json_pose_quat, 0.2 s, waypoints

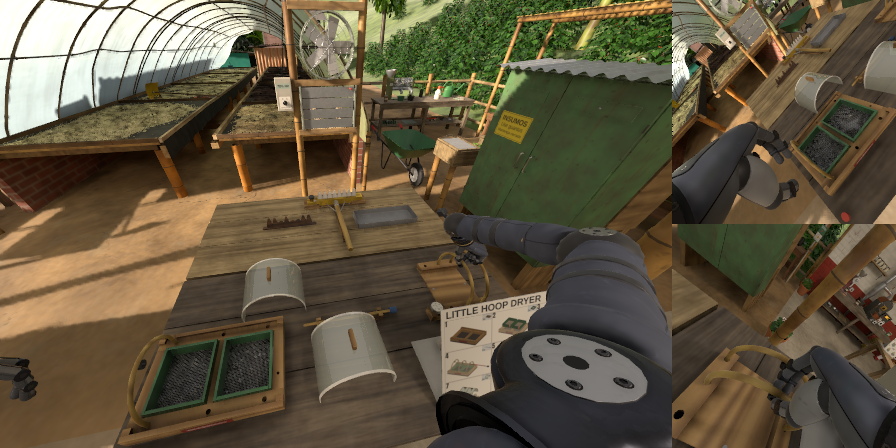R 394 -713 162, 0 0 -100, -31 -95 1, 10, tips 15 32 125, 24 57 125, 6 57 125, -10 40 66, -21 39 59. L 419 330 378, 0 0 -100, -82 58 0, 29, tips 15 -25 124, 24 -69 125, 6 -69 125, -10 -40 66, -22 -39 60. Base. Head -28 38. Camera 126 -41 775, 69 -37 -62, -48 -88 0
{"right": {"position": [0.394, -0.713, 0.162], "rotation": [0.003, 0.988, -0.157, -0.002], "gripper": 0.010, "thumb": [0.015, 0.032, 0.125], "index": [0.024, 0.057, 0.125], "middle": [0.006, 0.057, 0.125], "ring": [-0.010, 0.040, 0.066], "little": [-0.021, 0.039, 0.059]}, "left": {"position": [0.419, 0.330, 0.378], "rotation": [0.001, 0.459, -0.888, 0.001], "gripper": 0.029, "thumb": [0.015, -0.025, 0.124], "index": [0.024, -0.069, 0.125], "middle": [0.006, -0.069, 0.125], "ring": [-0.010, -0.040, 0.066], "little": [-0.022, -0.039, 0.060]}, "base": [0.000, 0.000, 0.000], "head": [-0.497, 0.672]}

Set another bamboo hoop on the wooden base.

{"right": {"gripper": 0.007, "thumb": [0.015, 0.035, 0.125], "index": [0.024, 0.056, 0.125], "middle": [0.007, 0.057, 0.125], "ring": [-0.010, 0.040, 0.065]}, "left": {"index": [0.024, -0.068, 0.125], "middle": [0.006, -0.068, 0.125], "little": [-0.021, -0.039, 0.060]}}
